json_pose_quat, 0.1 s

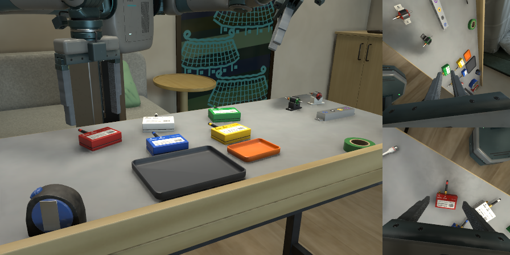R 466 -657 870, 0 0 -100, 26 97 0, 106. L 743 -170 998, -8 -64 -76, 49 -69 53, 28. Camera 992 -1201 1095, -43 84 -34, 89 46 0
{"right": {"position": [0.466, -0.657, 0.870], "rotation": [0.000, -0.130, -0.991, 0.000], "gripper": 0.106}, "left": {"position": [0.743, -0.170, 0.998], "rotation": [0.323, 0.911, 0.223, -0.123], "gripper": 0.028}}

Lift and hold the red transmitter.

{"right": {"position": [0.466, -0.657, 0.871]}, "left": {"position": [0.757, -0.177, 0.980], "rotation": [0.389, 0.918, 0.034, -0.064]}}
